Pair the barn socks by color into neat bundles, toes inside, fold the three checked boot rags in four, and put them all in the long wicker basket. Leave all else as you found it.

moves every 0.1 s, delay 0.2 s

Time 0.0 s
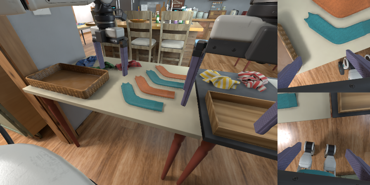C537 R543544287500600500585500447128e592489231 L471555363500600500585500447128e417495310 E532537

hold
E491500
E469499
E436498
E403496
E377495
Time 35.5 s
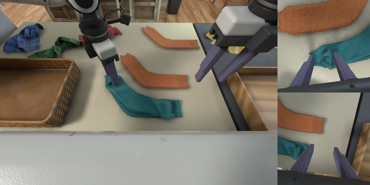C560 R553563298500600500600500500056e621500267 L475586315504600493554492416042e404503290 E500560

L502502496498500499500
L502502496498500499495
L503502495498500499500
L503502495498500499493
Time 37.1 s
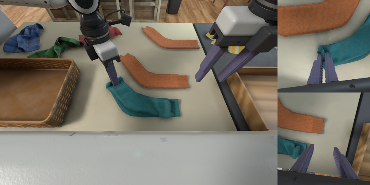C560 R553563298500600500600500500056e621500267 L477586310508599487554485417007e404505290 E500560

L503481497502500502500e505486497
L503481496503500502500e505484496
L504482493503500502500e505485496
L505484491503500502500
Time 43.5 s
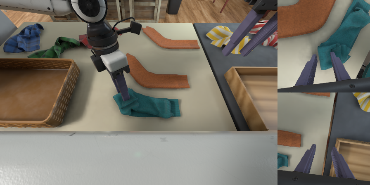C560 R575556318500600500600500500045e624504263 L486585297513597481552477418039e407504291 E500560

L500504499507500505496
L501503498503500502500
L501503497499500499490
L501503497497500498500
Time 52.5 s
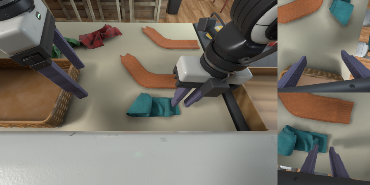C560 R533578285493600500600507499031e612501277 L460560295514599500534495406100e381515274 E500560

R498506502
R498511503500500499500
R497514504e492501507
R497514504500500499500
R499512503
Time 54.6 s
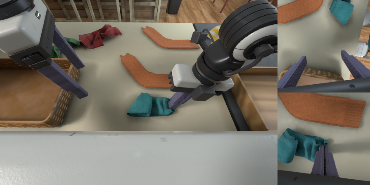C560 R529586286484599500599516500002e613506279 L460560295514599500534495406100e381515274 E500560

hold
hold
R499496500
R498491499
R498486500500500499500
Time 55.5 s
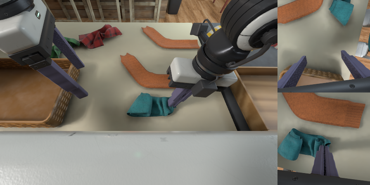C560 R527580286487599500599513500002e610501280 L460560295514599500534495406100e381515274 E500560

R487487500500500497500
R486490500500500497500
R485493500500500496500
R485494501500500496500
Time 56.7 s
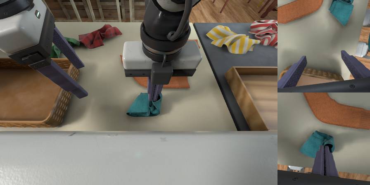C560 R509572286504600500600496500002e578489291 L460560295514599500534495406100e381515274 E500560

R490508501501500495500
R490510500501500495500
R491512501500500496500
R492512501500500497500
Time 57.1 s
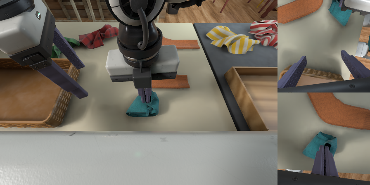C560 R505575287512599500599488499002e567489293 L460560295514599500534495406100e381515274 E500560

R494510500500500498500
R497506500500500498500
hold
hold
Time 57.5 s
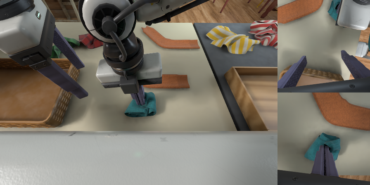C560 R502580287517599500599483499002e561491294 L460560295514599500534495406100e381515274 E500560

hold
R499502500
R498505500
R497506500
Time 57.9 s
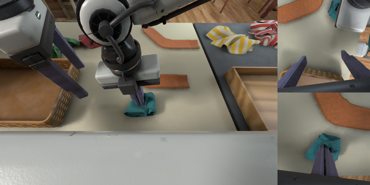C560 R502580287517598500598483499002e561491294 L460560295514599500534495406100e381515274 E500560

R496505500500500500510
R496504500500500500508
R496502500500500500518
R495501500
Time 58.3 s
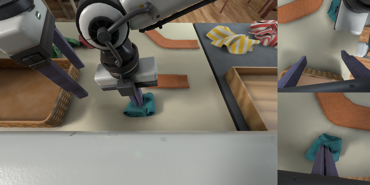C560 R500582287518598500598482499002e559492295 L460560295514599500534495406100e381515274 E500560

R494500500500500501512
R492500500
R490500500500500500505
R488500500
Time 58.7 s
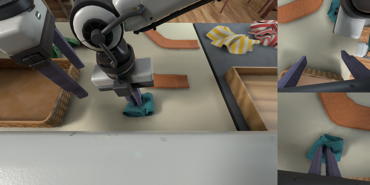C560 R498583287517599500599483499022e557493295 L460560295514599500534495406100e381515274 E500560

R487500501
R488500501
R490498501500500501504
R494492501500500502500e501494497
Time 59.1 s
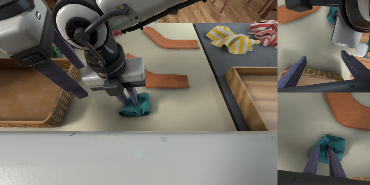C560 R493582287518598500598482499023e552494295 L460560295514599500534495406100e381515274 E500560

R497485501500500504503
R499480501500500505500
R501479502500500505500
R506483503500500503500
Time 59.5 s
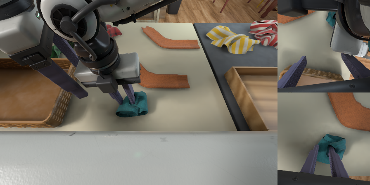C560 R490578287514599500599486499030e555491294 L460560295514599500534495406100e381515274 E500560

R512487505500500502503
R519489508500500502500
R525490510500500502500
R529491511
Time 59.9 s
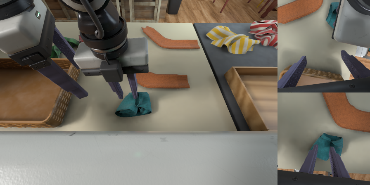C560 R494571289509600500600491499033e564489293 L460560295514599500534495406100e381515274 E500560

R531491512500500501503e535499493
R533491513500500502500e538500491
R534491513500500502500e538503490
R533492512500500501500e535505490
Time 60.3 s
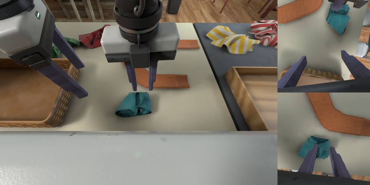C560 R507566294506600500600494500036e580489290 L460560295514599500534495406100e381515274 E500560

R532493512500500501503e533506489
R530494511500500501500e530506488
R527495510500500501500e525506489
R521496508500500501500e520504490
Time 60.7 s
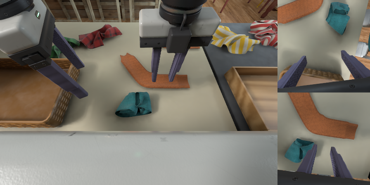C560 R521563300502600500600498500039e595492285 L460560295514599500534495406100e381515274 E500560

R515497506500500501500
R508498503
R503499501500500500500
hold
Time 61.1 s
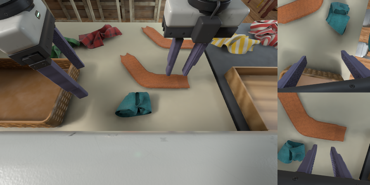C560 R530561303500600500600500500039e602494282 L460560295514599500534495406100e381515274 E500560

hold
R492501497500500500493
R483502493500500500485
R476503490
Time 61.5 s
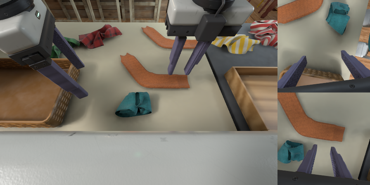C560 R530561303500600500600500500039e601493282 L460560295514599500534495406100e381515274 E500560

R471503488500500500477
R466503486
R464504484500500500493e468491510
R464505484e466491508
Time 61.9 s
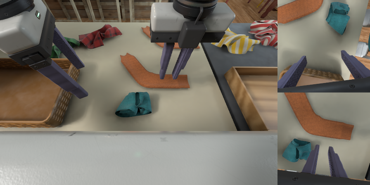C560 R518562298500600500600500500016e590491287 L460560295514599500534495406100e381515274 E500560

R465505486500500501492e467494508
R468505488e470497507
R472507489e474498505
R479510492500500502500
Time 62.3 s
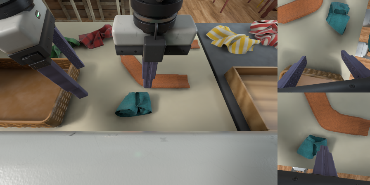C560 R503565292501600500600499500000e576488291 L460560295514599500534495406100e381515274 E500560

R484514495
R488517496500500503500
R491517496500500503500
R496516498500500503500
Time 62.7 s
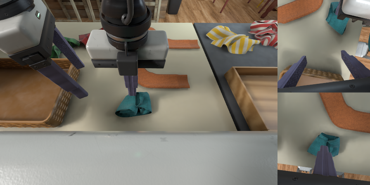C560 R494570288499600500600501500000e568489293 L460560295514599500534495406100e381515274 E500560

R500515499500500503500
R502513500500500503500
R503510500500500503500
R505507500500500504500
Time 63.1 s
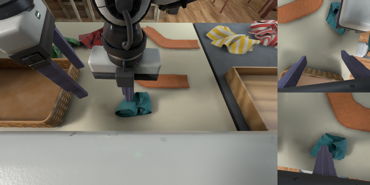C560 R493577287495600500600505500000e570493294 L460560295514599500534495406100e381515274 E500560

R508504500500500506500
R511502500500500508500
R512502500500500508500
R512502500500500507500
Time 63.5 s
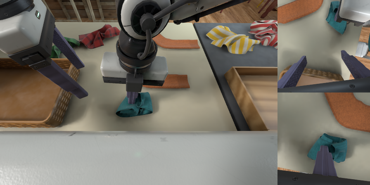C560 R495579288487599500599513500000e579496294 L460560295514599500534495406100e381515274 E500560

R511503500500500507500e529508493
R510505500500500508500e528510492
R508507499500500509500e528512491
R506509500500500509500
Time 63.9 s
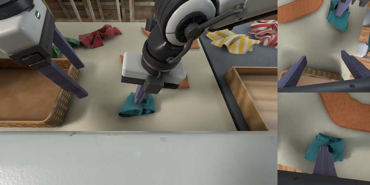C560 R500581288475597500597525500000e592500291 L460560295514599500534495406100e381515274 E500560

R506510500500500509500
R505509500500500509500
R505508500500500508500
R504508500
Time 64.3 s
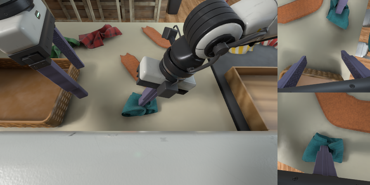C560 R503584288461592501592539500000e604507287 L460560295514599500534495406100e381515274 E500560

hold
R503508499499500498500
hold
hold
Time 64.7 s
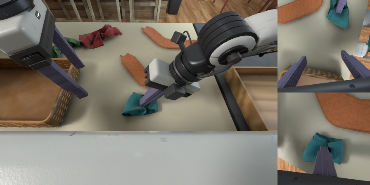C560 R503584288455589501589545500000e608509285 L460560295514599500534495406100e381515275 E500560

hold
hold
R504502499 L505502499498494500491
R504496499 L510505498496487500481
R503489500 L515508496496484500500
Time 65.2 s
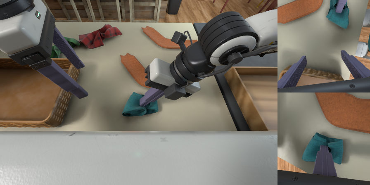C560 R504583287455589500589545500000e608509285 L461560294514599500537494407100e382515275 E500560

R504484500 L518510495496484500472
R509484500500500500500 L522512494496485500500
R515487500500500501500 L524513494496485499490e515496513
R521488500 L525514493496484499500
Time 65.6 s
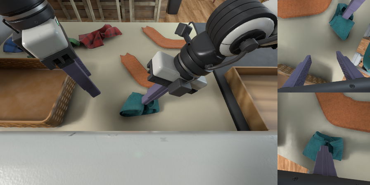C560 R506578287456590500590544499000e610507282 L469564292514599497558489419072e387514280 E500560

R525488500500500501500 L526514493496484499490
R526489500 L526515493496485499500
R525490500500500501500e521505473 L524514493497485499491
R521492500 L522512493496484499500
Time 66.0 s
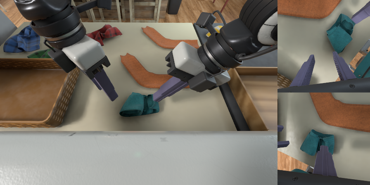C560 R516573287454589501589546500000e621510272 L480571289516599494575484436053e394514287 E500560

R516495500499500501500 L520510495496484499490
R509497500 L516509497496484499500
L512507497496486500500
L506503498498491500500
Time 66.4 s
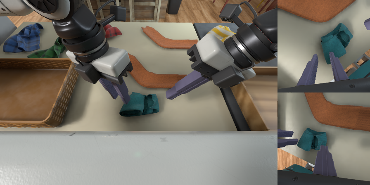C560 R524570287453588500588547499000e627512263 L488576287519598493588480457034e401514291 E500560

hold
hold
hold
L501505499499501498500
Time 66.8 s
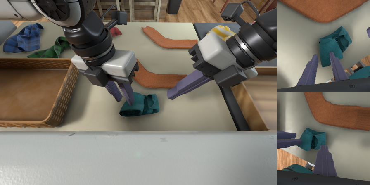C560 R524570287453588500588547499000e627512264 L490576287519598493591480465034e402514292 E500560

L502510498499502497500
L502513498499502497500
L503513498499501497500e496507499
L502512499499501498500
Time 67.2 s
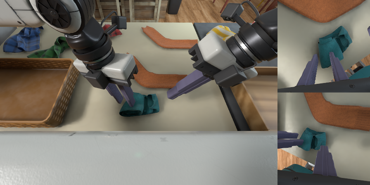C560 R524570287453588500588547499000e627512264 L491580286522597491590476463034e401518291 E500560

L502510499
L502509500
L502507500
hold
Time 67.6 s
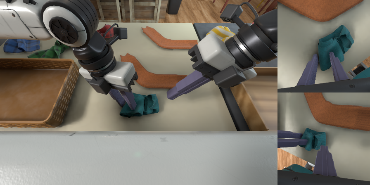C560 R524570287453588500588547499000e627512264 L492585286524597490589474463034e400520292 E500560

L500503499500500500495
L501503499499500497500
L503503499497500494490
L503502498497500493500
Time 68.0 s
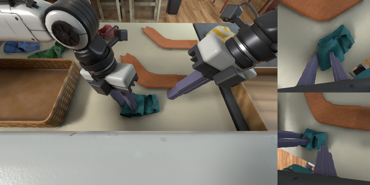C560 R524570287453588500588547499000e627512264 L492585285526596489588471463034e399521291 E500560

L503502498497500493491
L502503499496500493500
L502503499496500492493
L503503499497500492500
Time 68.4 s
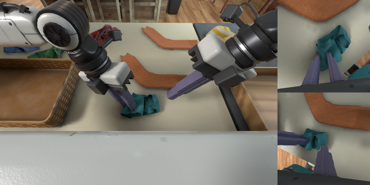C560 R524570287453588500588547499000e627512264 L493585285537591484584460465020e394526288 E500560

L503503498497500493492
L503502498498500496493
L502502499499500499495
L502502499500500500495
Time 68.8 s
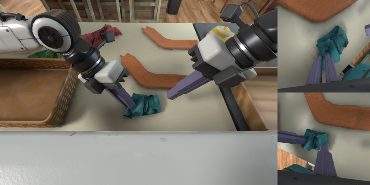C560 R524570287453588500588547499000e627512264 L494585285546586481580450467009e389530284 E500560

L501502499500500501495
hold
hold
hold
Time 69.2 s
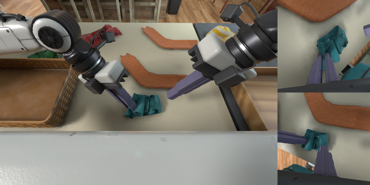C560 R524570287453588500588547499000e627512264 L495585284546587481580450467008e390530284 E500560

hold
R495502500500500498500 L500502500499500497500
R490503499500500497500 L500501500498500495500
R484504499500500496500 L499500500497500494500
R481505499500500496500 L500500500497500494500
R478506499500500497500 L500499500498500494500
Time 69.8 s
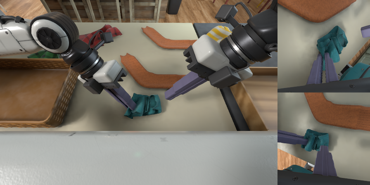C560 R521571287456590500590544499000e622509270 L495584284551584479577445468008e387532282 E500560

R476507498500500497500 L500499500498500494500
R477507499500500497500e472486522 L501499500497500493500
R478507499500500497500 L500499500497500494500
R482507499501500497500 L500499500498500496500
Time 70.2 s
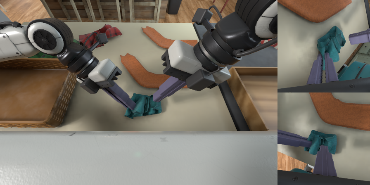C560 R511574286461592500592539499000e610503281 L495584284558578476572437470008e383536278 E500560

R486508499500500497500
R491510499500500498500
R495513499
R498513499
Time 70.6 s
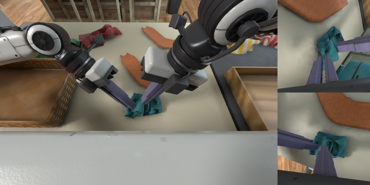C560 R503577286466594500594534500000e600500287 L495583284562574474568433472007e382537276 E500560

R499511499
R502507500
R504503500
R507501500
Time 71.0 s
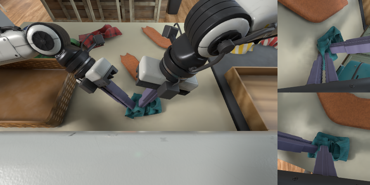C560 R503582286466594500594534499000e599502288 L495583284562574474569433472007e382537276 E500560

R509501500
R510501500
R510502500
R510502500
